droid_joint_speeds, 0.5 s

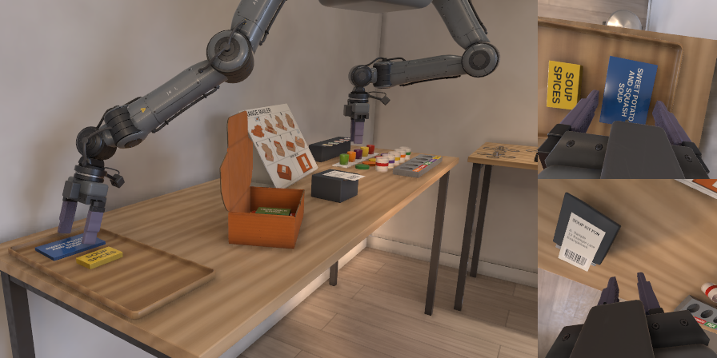R joints -36 16 -18 126 -29 -86 -5, 176 -159 178, 0 -1 -100, 85 -53 0, 34. L joints -4 26 47 43 -6 -50 64, 172 747 35, -9 31 -95, 96 27 -1, 94. Torso joints 730. Base. Camera -834 949 402, 78 -57 -24, -59 -81 2

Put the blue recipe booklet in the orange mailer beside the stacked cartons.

[0.00, 0.00, 0.00, 0.00, 0.00, 0.00, 0.00, 0.64, 0.08, 0.07, -0.04, -0.23, 0.02, 0.13, -0.03, 0.15, 0.000, 0.000, 0.000, 0.000]
